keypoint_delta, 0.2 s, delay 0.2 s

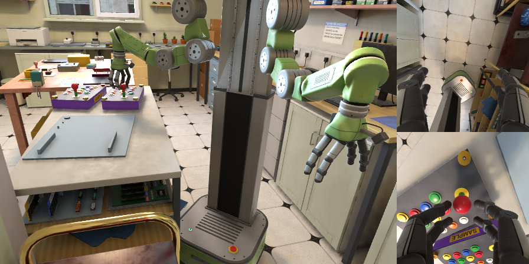R -406 378 1414, -6 100 3, -41 0 -91, 41, tips 18 -29 147, 18 29 146, -18 29 146, -18 -29 146. L 365 355 588, 0 100 0, -93 0 -37, 126, tips 18 74 147, 18 -74 147, -18 -74 147, -18 74 147. Base. Camera 494, 1 41 91, 100 -3 0

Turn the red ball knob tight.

R501500491444501490557501485i500500500m500500500r500500500 L500500500501500500501500500 B500500500
